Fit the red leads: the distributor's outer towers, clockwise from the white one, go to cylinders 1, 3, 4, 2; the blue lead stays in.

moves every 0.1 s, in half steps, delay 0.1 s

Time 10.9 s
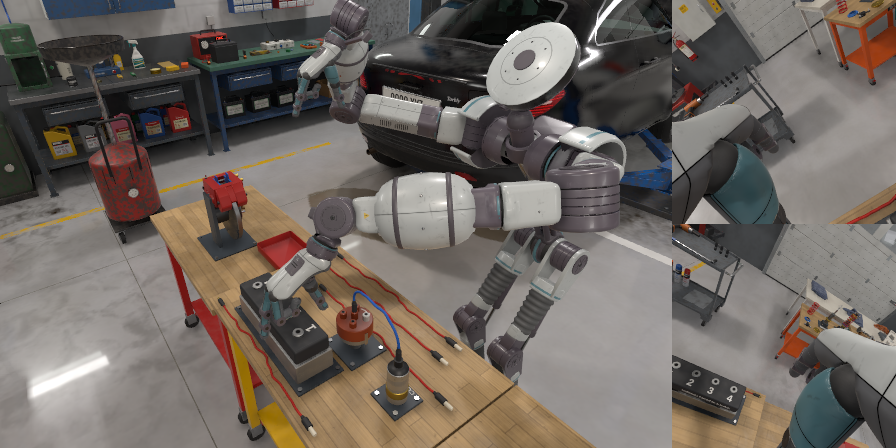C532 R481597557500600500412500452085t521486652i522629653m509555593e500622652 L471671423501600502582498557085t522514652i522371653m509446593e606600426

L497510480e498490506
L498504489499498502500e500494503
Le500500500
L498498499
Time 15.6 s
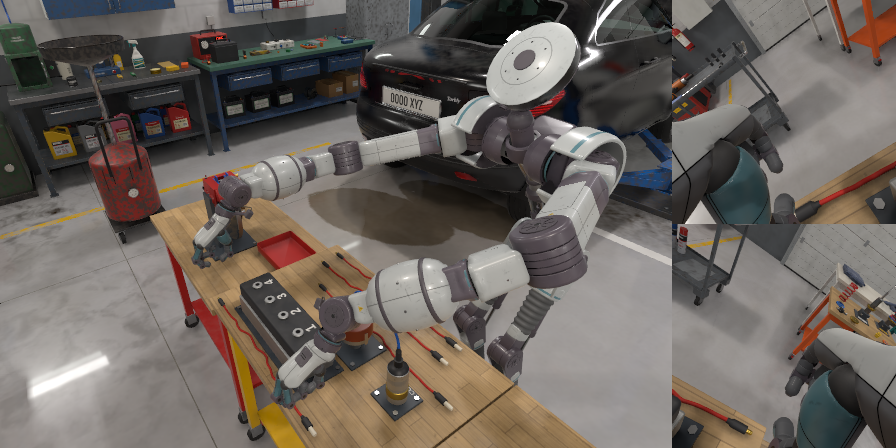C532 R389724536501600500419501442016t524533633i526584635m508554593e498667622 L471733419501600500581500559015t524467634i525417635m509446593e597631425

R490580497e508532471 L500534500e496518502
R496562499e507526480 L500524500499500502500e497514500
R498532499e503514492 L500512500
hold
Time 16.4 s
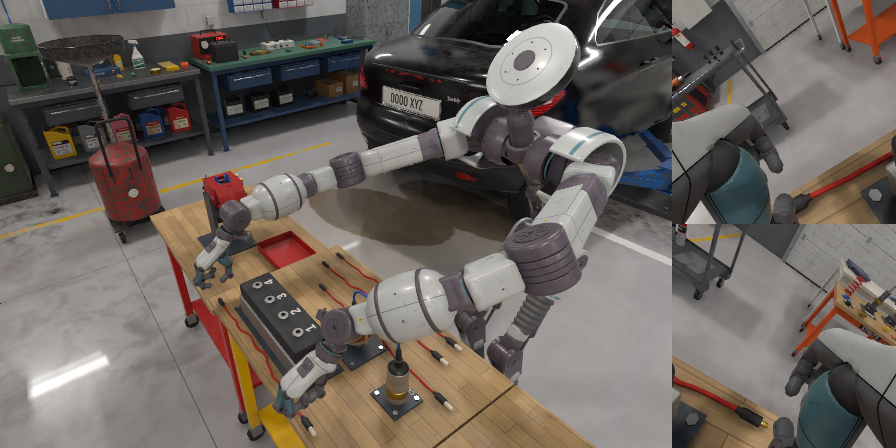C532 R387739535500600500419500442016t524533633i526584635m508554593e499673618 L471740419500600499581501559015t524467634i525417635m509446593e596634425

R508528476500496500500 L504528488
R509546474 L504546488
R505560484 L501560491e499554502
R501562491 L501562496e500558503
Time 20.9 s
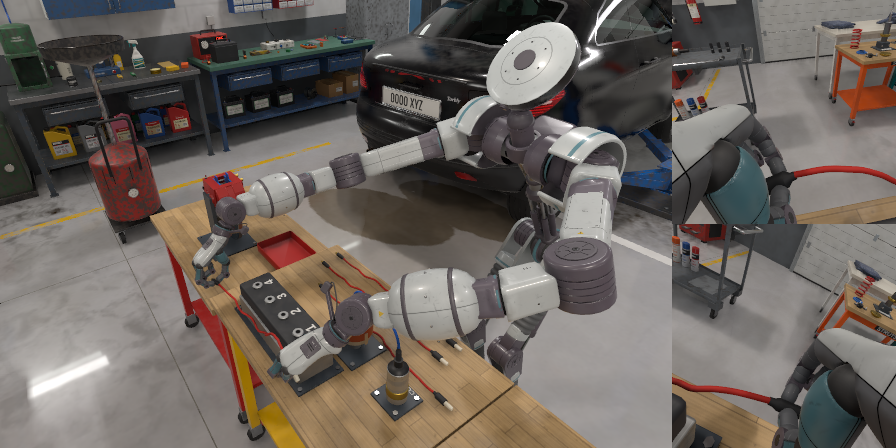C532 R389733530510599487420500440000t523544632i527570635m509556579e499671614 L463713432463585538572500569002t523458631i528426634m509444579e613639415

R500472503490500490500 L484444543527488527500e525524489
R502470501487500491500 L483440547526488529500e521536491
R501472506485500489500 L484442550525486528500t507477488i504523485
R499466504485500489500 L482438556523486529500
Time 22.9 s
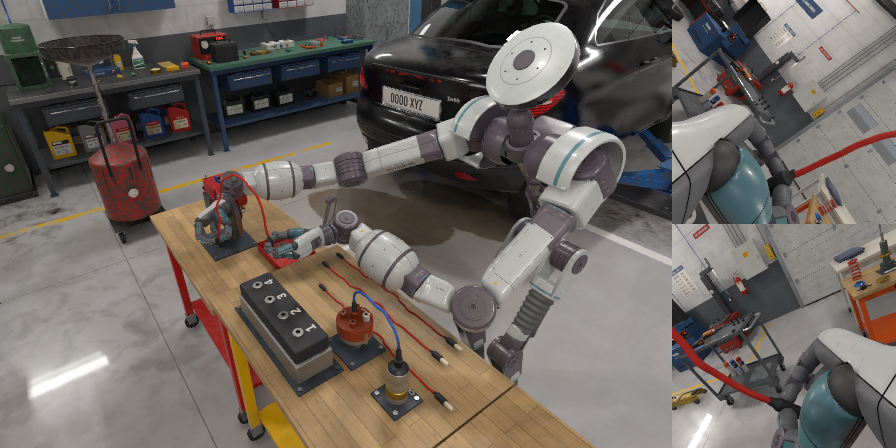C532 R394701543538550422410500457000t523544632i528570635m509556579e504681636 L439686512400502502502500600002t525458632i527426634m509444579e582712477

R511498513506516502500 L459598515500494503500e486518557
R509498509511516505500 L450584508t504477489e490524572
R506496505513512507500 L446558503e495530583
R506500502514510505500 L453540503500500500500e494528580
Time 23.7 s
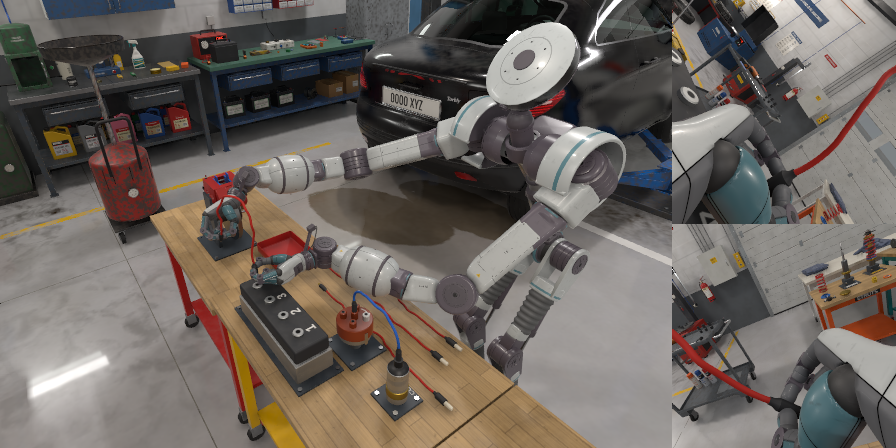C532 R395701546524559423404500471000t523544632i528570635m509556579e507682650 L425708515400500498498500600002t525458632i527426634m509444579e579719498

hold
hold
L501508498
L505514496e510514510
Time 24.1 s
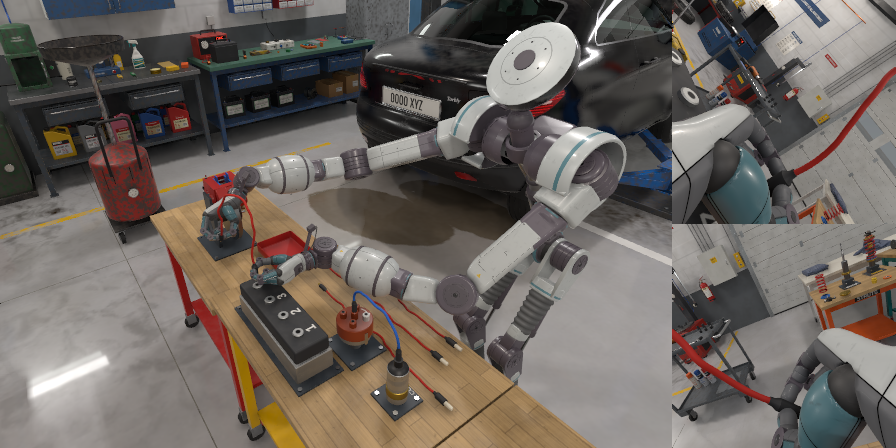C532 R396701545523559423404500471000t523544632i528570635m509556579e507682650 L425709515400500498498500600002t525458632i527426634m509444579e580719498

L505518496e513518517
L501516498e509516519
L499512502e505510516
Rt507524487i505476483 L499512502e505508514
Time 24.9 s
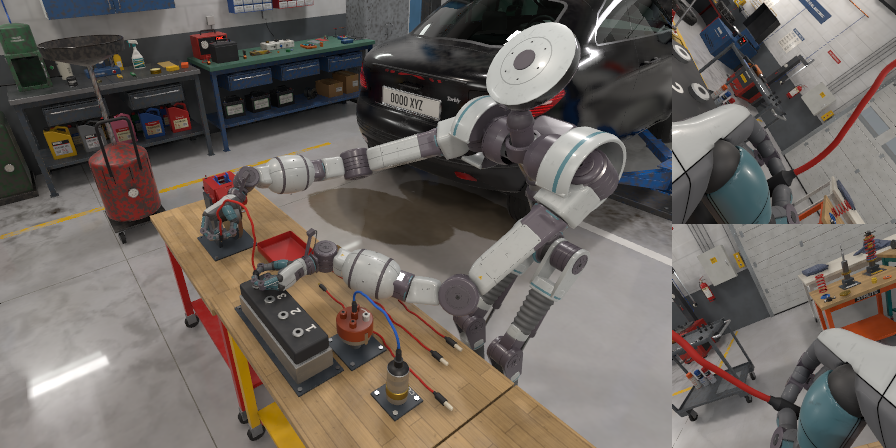C532 R396701545524559423404500471000t524543632i527570635m509556579e507682650 L425714514400506498498500600002t525458632i527426634m509444579e582723501

hold
hold
hold
L500502500500500490500e493488485
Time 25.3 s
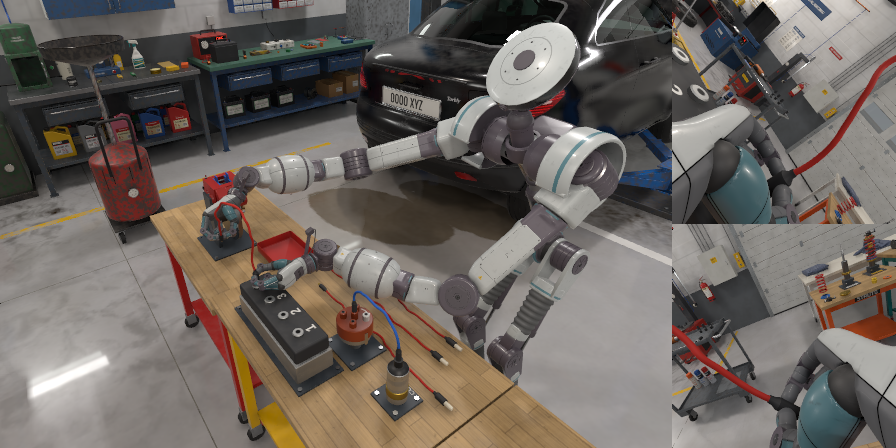C532 R396701545524559423404500471000t525543632i527570635m509556579e507682650 L425715514400507498498500600002t525458632i527426634m509444579e582722501

L500506500500500480500e485478472
L501508498500500476500e483472468
L503514500500500476500e483474468
L503518500500500480500e488478476
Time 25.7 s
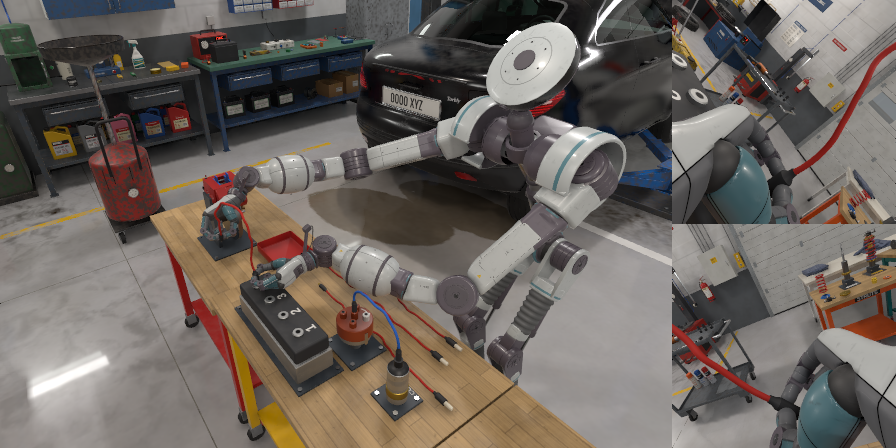C532 R396701545524559423404500471000t525543632i527570635m509556579e507682650 L425716514402520498498500600002t526458632i527426634m509444579e578717495

L503522500501500486500e492486484
L503520500e495488486
L501522498e495490489
L500522500e495490489
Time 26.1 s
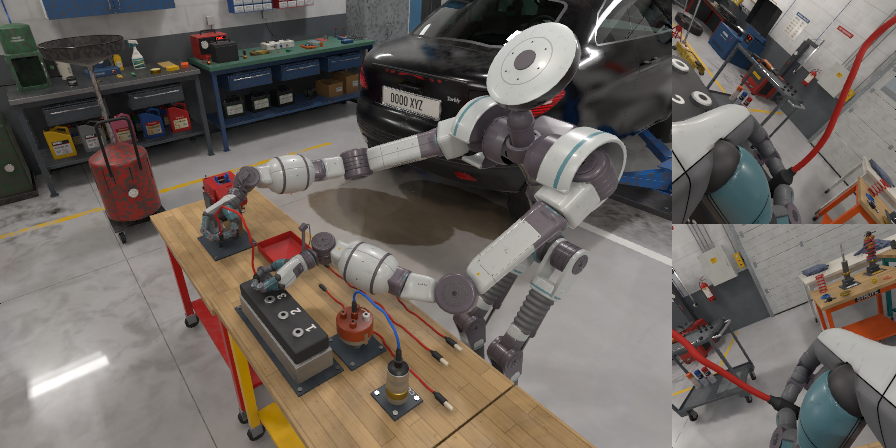C532 R396701545523559423404500471000t525543632i527570635m509556579e508682650 L426719514404527498498500600002t527458632i527426634m509444579e577714492

L500520500e495492489
Lt501477490i505524485
Lt501476487i505523486
L500508500
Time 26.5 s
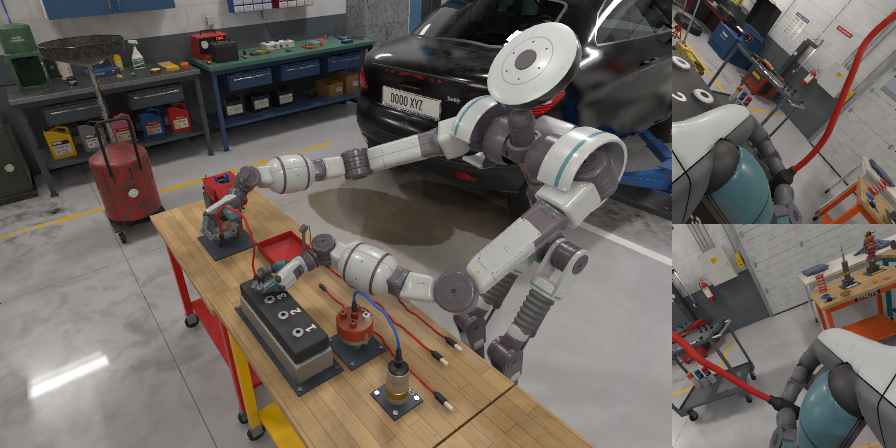C532 R396701545523559423404500471000t525543632i527570635m509556579e508682650 L426720514404527498498501600002t527458632i527427634m509444579e576712490

L500500500
L500498500
L500498500
hold
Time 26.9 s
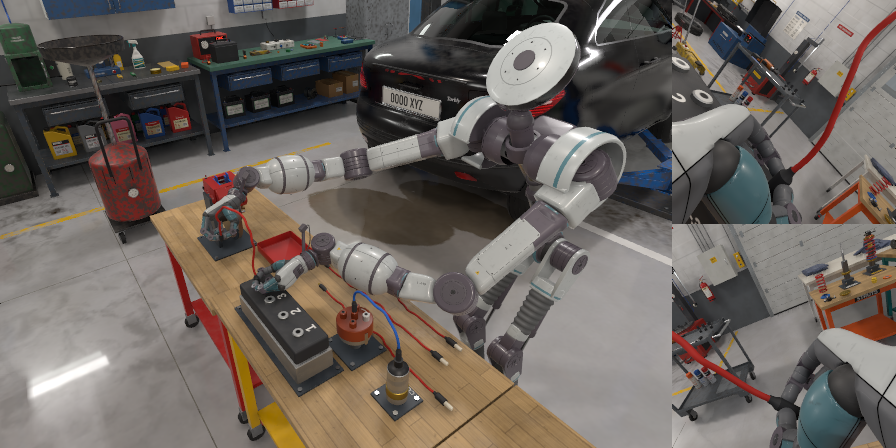C532 R396701545524559423404500471000t525543632i527570635m509556579e507682650 L425720514404528498498500600002t526458632i527426634m509444579e576713490

L500498500
hold
R500500500
hold
L500500500
L500502500t502482491i504518491
Lt500494497i501507497
Lt500501500i500501500
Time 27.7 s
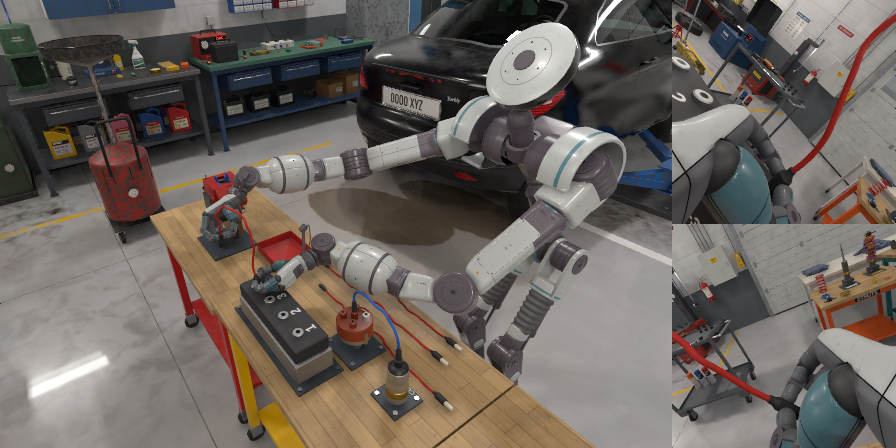C532 R396701545523559423404500471000t525543632i527570635m509556579e507682650 L426719514404527498498500600004t526460632i527426635m509444579e576713491

Li500500499
Li500499500
Lt500500499
Lt500502500i500498500
Lt499508502i499493500m500501504
Lt499509503i499491500m500500507
Lt499505500i499494500m500500507
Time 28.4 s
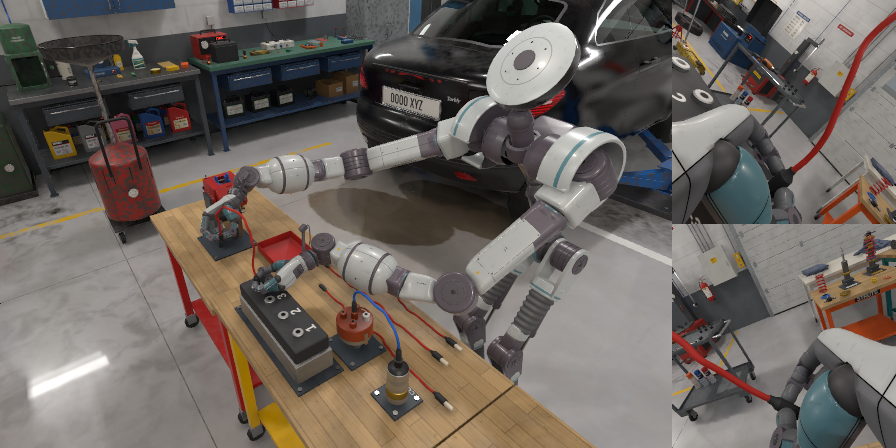C532 R396701545524559423404500471000t525543632i527570635m509556579e507682650 L425720514404528498498500600012t526465633i526420635m509445581e576713491

L504498498t499500499m500500507
R504500501t506524488 L524488500m500501506
R510498500498498499500 L548474502i500501501m500501505e525512466
R524496500494496498500 L566454504500502500500e531512453
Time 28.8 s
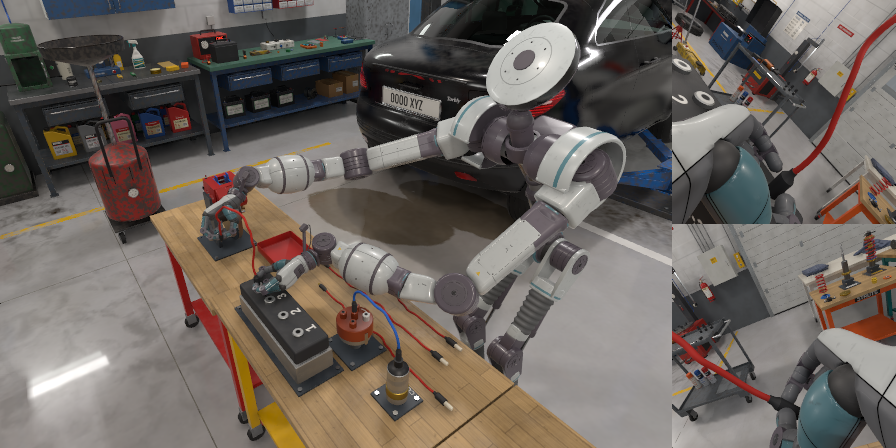C532 R396701546524559423404500471000t525543632i527570635m509556579e508682651 L429718514404528498498500600016t525467633i526416635m509446590e579714487

R542492500490494497500 L577438506500504497500m500500502e535512451
R563494498485492494500 L581434521499508494500e532510456
R578492495480490493500 L580436536499512492500e527506463
R591492487479488492500 L580452550498516489500e522504469
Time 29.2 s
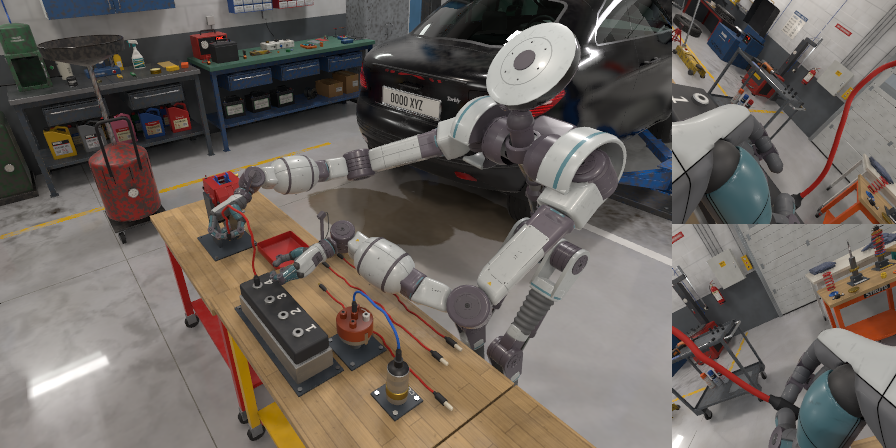C532 R407699545529551419406500466000t526543633i527570635m509556579e513687659 L445705517405530502502500600015t524467633i525417636m509446593e586716478

R598492477477486491500 L582470557496518485500e523506472
R601496467478486489500 L588488546495522479500e530508465
R599498458480486490500 L592498530496524478500e538504454
R594500452481486492500 L595504505496526475500e551498436
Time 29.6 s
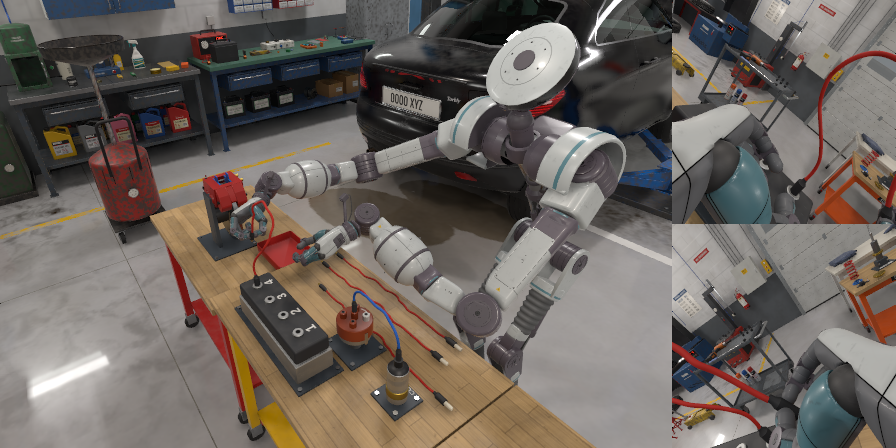C532 R425697541538538416409500459000t525543633i527570635m509556579e519693665 L461700527409540512514502599015t524467633i525417636m509446593e590718473

R588504450483488490500 L597508481495528472500e559492422
R580504451484490491500 L595510460494528471500e567484410
R572504451486490492500 L593510446494526471500e572474407
R566504454489490495500 L588506436493526473500e576464405
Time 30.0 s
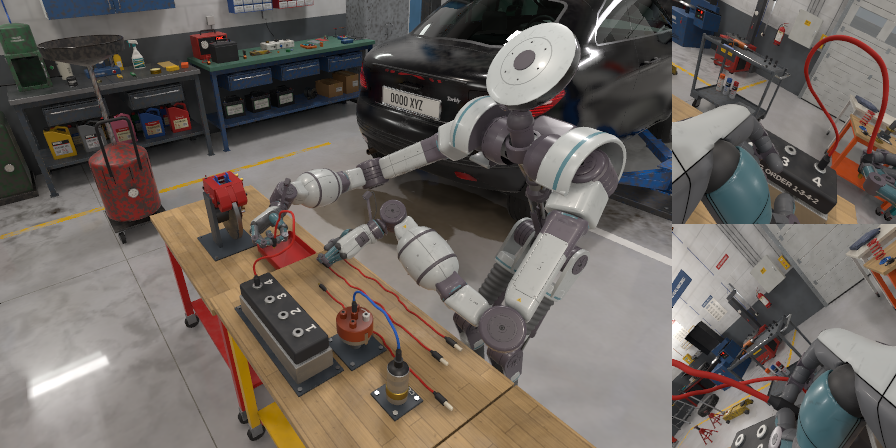C532 R447697529547524415413500451000t525543633i527570635m509556579e526703666 L484702524424559528535501594015t524467633i525417636m509446593e606715452

R560506454490492493500 L585504430493524473500e580458407
R558508453490492493500 L584504428493522475500e583454409
R556508454492492494500 L583504426492522477500e586448414
R553512454494494495500 L581506425490522476500e590444420
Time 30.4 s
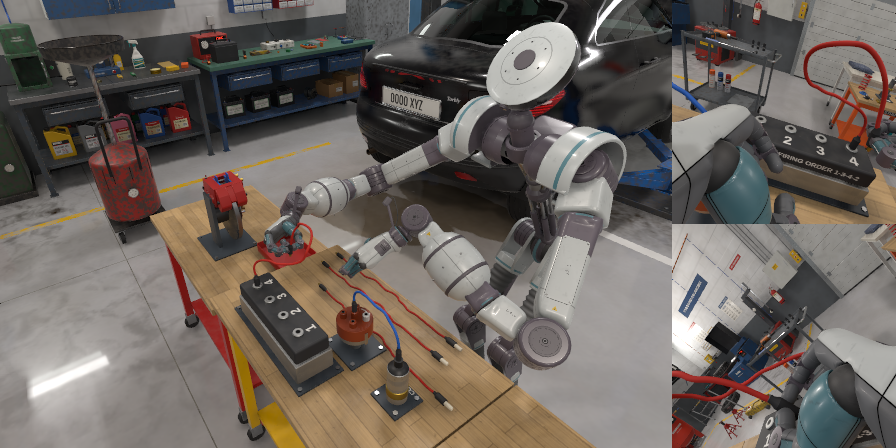C532 R460698520553516417416500446000t525543633i527570635m509556579e529709663 L503704510441572535550499587015t524467633i525417636m509446593e623706434

R551506453492494497500 L581502425491522479500e594438425
R551510453494494495500 L583502426490520480500e599436431
R551512450494494495500 L582502428488520482500e601434439
R548508451494494495500 L583496429490518483500e603430446
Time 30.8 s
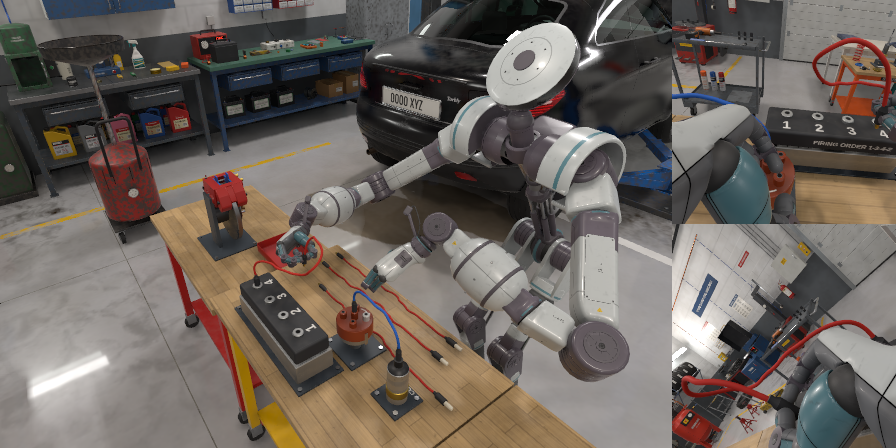C532 R471699510557510418418500443000t526543633i527570635m509556579e531714658 L521705495457583536562497579015t524467633i525417636m509446593e644693419

R551516450494494495500 L586500432489518485500e607430454
R549516449494494495500 L585498433488516486500e610426461
R550516445495494496500 L586498436488516489500
R552518441495494496500 L587500434490516490500
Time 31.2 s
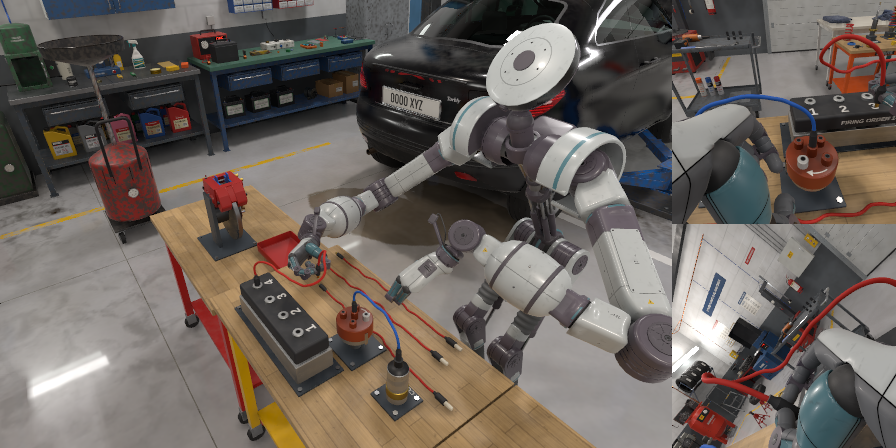C532 R482702499561505421420500439000t526543633i527570635m509556579e533720650 L539705480470590533571497571015t524467633i525417636m509446593e668677411

R553526440495494496500e512526459 L586506436489516492500
R552532439495494496500e514526456 L571510435491516496500
R547536442497496498500e517528456 L549516439494514498500
R534538456500496497500e519526464 L515526449497512500500
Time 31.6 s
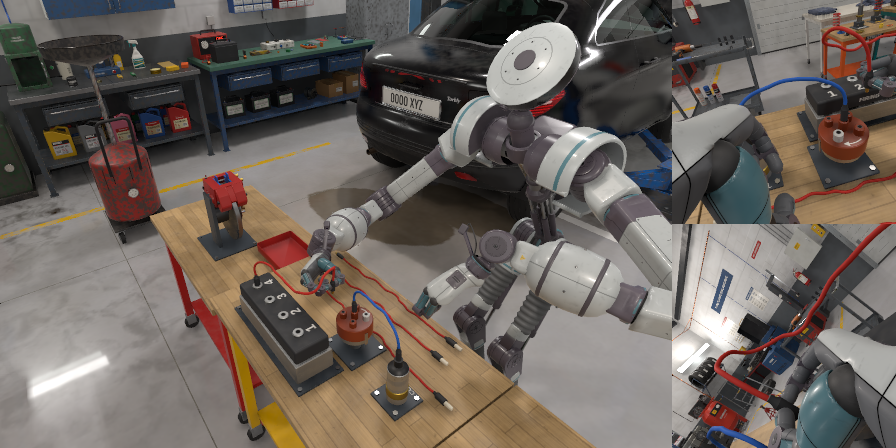C532 R492706487564501423423499436000t526543633i527570635m509556579e535724643 L555706468478593529578499563015t524467633i525417636m509446593e687664409

R520532472 L487528463500510503500
R507518487 L482518480
L492508494
hold
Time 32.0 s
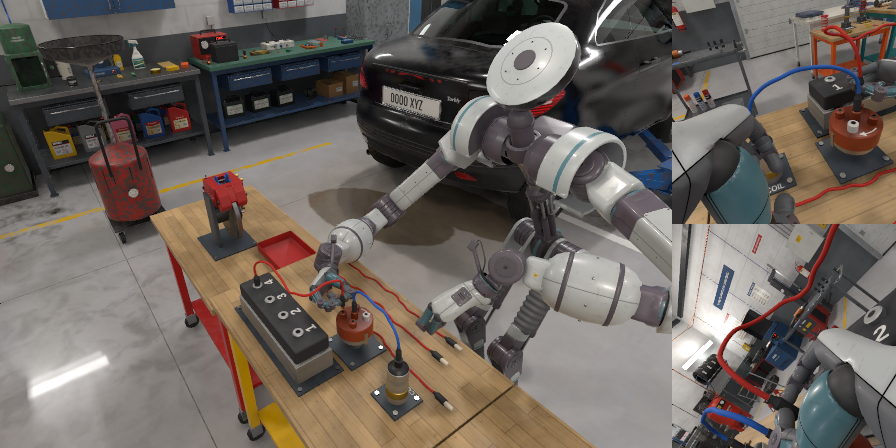C532 R497713481565500424424500435000t526543633i527570635m509556579e538728637 L555711460479593530582500557015t524467633i525417636m509446593e694660410

hold
hold
L500500500
hold
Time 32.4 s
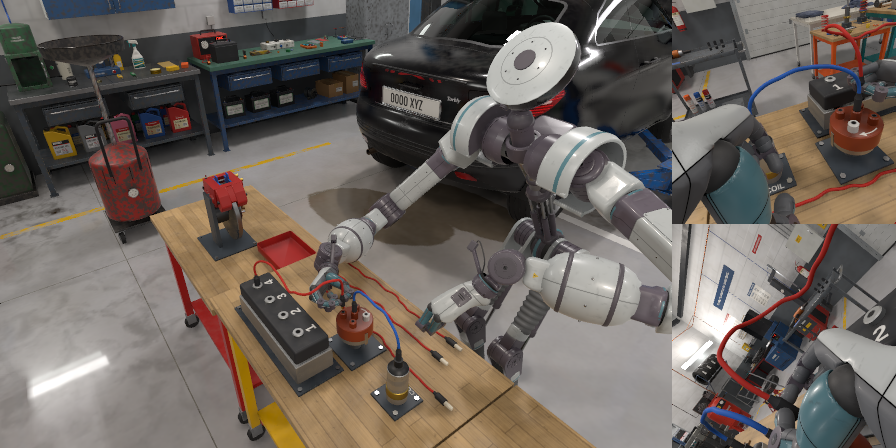C532 R497712481565500424424500435000t526543633i527570635m509556579e538728637 L555711460479593529582501557015t524467633i525417636m509446593e694660410

R502504501
R502510504
R502516504
R502516501
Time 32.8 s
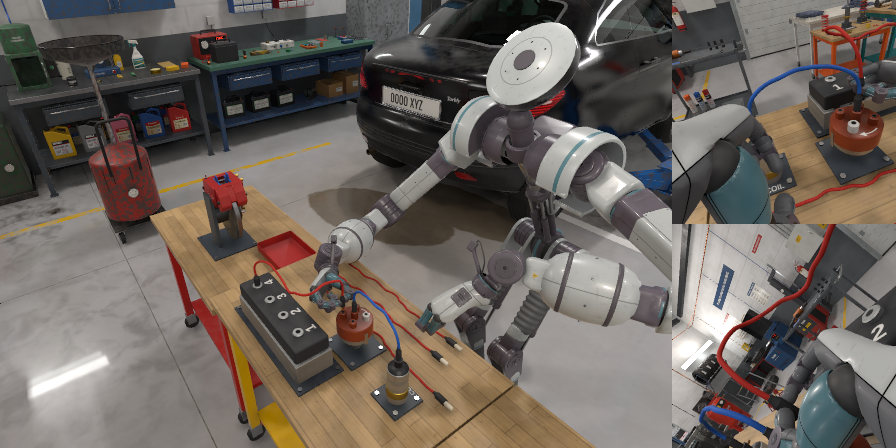C532 R497714481565500424424500435000t526543633i527570635m509556579e538729637 L555711460479593529582501557015t524467633i525417636m509446593e694660410

R500514500t504524487i506476482
R500512500
R500510500
R500508500
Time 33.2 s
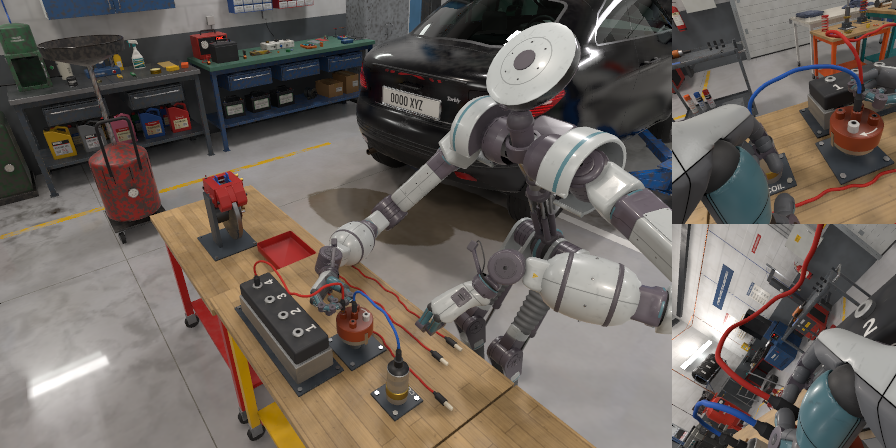C532 R497717481565500424424500435000t526543633i527570634m509556579e540730637 L555711460479593529582501557015t524467633i525417636m509446593e694660410

R500508500
hold
hold
hold
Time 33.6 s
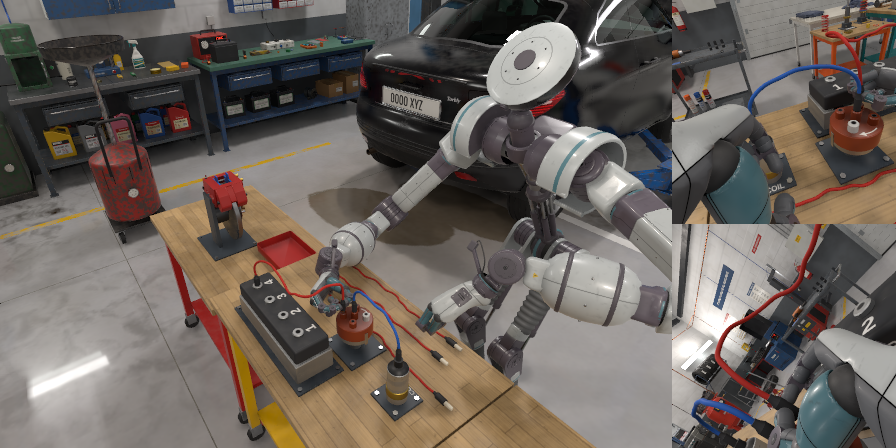C532 R497717481565500424424500435000t526543633i527570634m509556579e541731637 L555711460479593529582501557015t524467633i525417636m509446593e694660410

hold
R499508502
R499512502
R500520500
R500524500
